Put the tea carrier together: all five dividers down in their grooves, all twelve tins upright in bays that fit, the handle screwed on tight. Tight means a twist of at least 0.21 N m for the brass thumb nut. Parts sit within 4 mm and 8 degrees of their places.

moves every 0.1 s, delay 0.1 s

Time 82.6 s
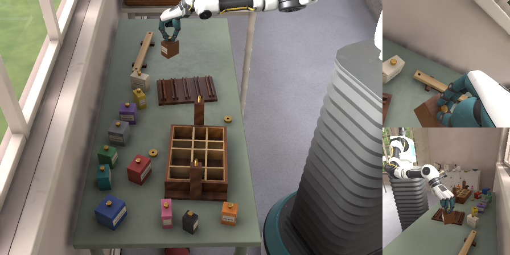C545 R484719593495600502403495526007t515535625i524556626m506557626r490542559l479540553e591674584

R513485448499481500500
R521491449499481500500r500500499
R529496452500481500500
R535499457500481499500
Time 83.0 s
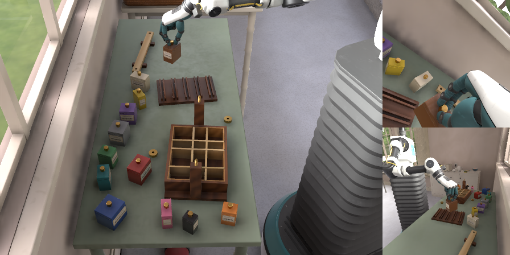C545 R488712574495600501400495501007t515535624i524556626m506557626r490542558l478541553e595672588

R540500462499483499500
R537503469499487499500
R531510477499491500500
R519512486
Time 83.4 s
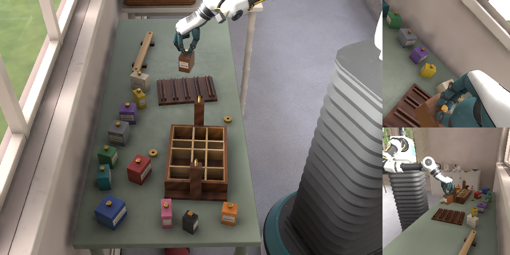C545 R502712559495600500402495479007t515535624i524556626m506557626r490542558l478541552e602662599

hold
hold
R499501499500499499500
hold
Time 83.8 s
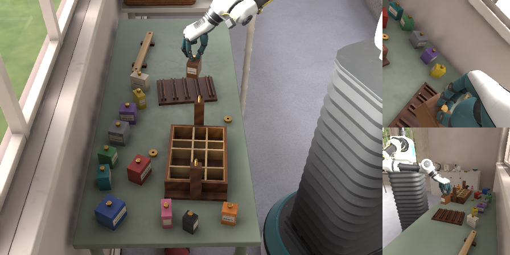C545 R507715556495600499403495475007t515535624i524556626m506557626r490542558l478541552e604659601

hold
B500500501
B504499509
B510498523
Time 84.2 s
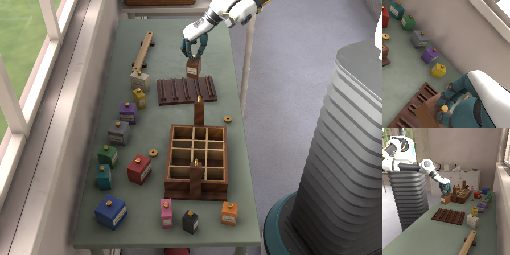C545 R507715556496600499403496474007t515535624i524556626m506557626r490542558l478541552e604659601

B517498539
B523498553
B528497564
B531497570
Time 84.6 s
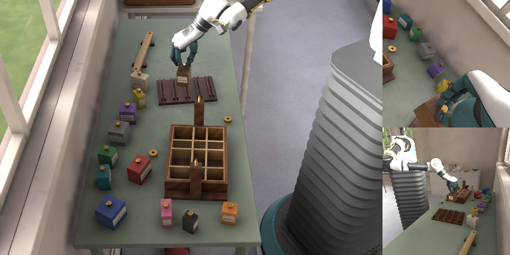C545 R496715539496600498407495465007t515535624i524556626m506557626r490542558l478541552e587660593

B532497573
B530497569
B527497563
Rt500508498i499495498 B522498551
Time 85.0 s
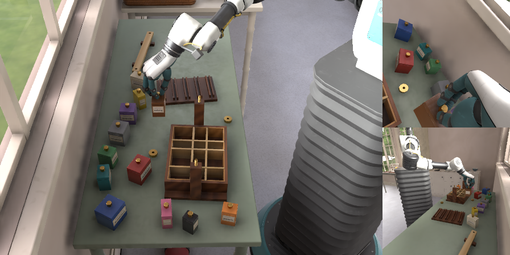C545 R477715501497600498416496446007t515535624i524556626m506557626r490542558l478541552e556659573

B515499537
B508499520
hold
hold
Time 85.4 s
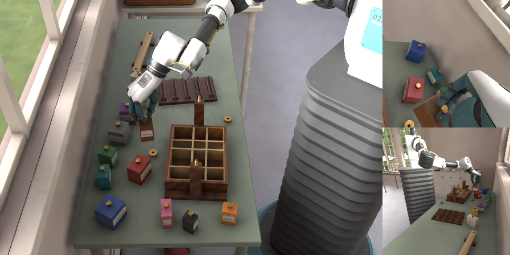C545 R470715478497600498422496437007t514535625i524555626m506557626r490542558l478541552e540659559

hold
hold
hold
hold
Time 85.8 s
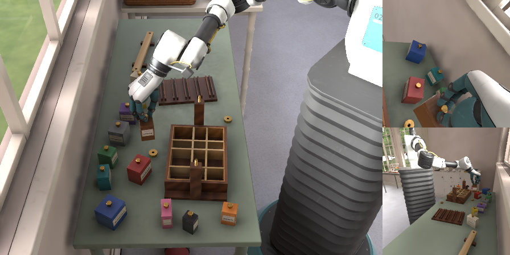C545 R471715479497600497422496437007t514535625i524555626m506557626r490542558l478541552e540659559

hold
hold
R501499498
R500495492500497500500
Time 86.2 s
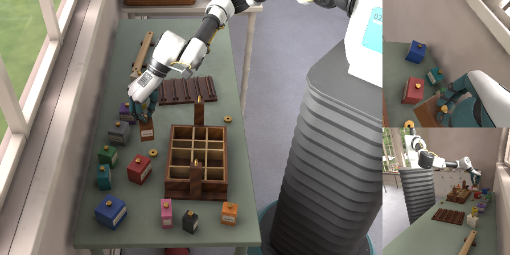C545 R470715478497600497422496437007t514535625i524555626m506557626r490542558l478541552e540659559

R500490484500494500500
R500492477500488500500
R501496473500483500500
R503500473500480500500
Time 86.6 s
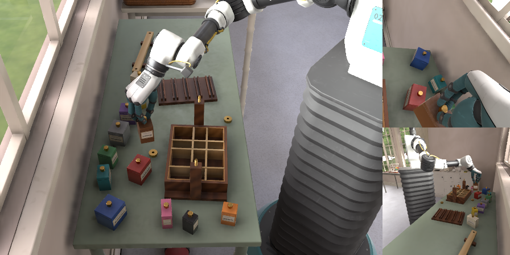C545 R470712472497600497430496429007t514535625i524555625m506557626r490542558l478541552e540665555

R505501474500479500500
R507501476500479500500
R508500479500479501500
R510500481500480501500
